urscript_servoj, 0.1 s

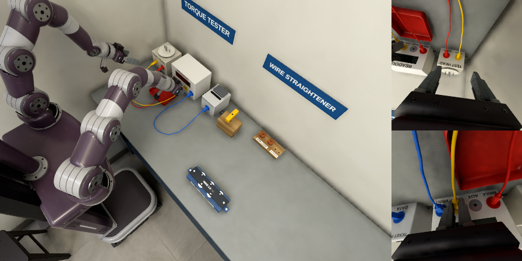R joints -27 72 -3 72 112 -17 -91, 647 46 53, 59 0 -81, 0 100 0, 14. L joints 19 23 24 113 -31 -26 14, 529 300 175, 71 1 -71, -1 100 0, 71. Torso joints 773. Base. Camera 181 -545 996, 34 33 -88, 74 -67 3
servoj([-0.4750, 1.2553, -0.0581, 1.2528, 1.9542, -0.2939, -1.5803]) # right
rq_move(218) # right
servoj([0.3360, 0.3952, 0.4233, 1.9652, -0.5334, -0.4606, 0.2529]) # left
rq_move(64) # left
set_torso([0.773])
set_base([0.000, 0.000, 0.0000])

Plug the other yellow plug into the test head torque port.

servoj([-0.4613, 1.3107, -0.0978, 1.1857, 2.0298, -0.3027, -1.6737]) # right
rq_move(255) # right
servoj([0.3338, 0.3997, 0.4221, 1.9602, -0.5323, -0.4574, 0.2536]) # left
set_base([0.000, 0.000, 0.0001])
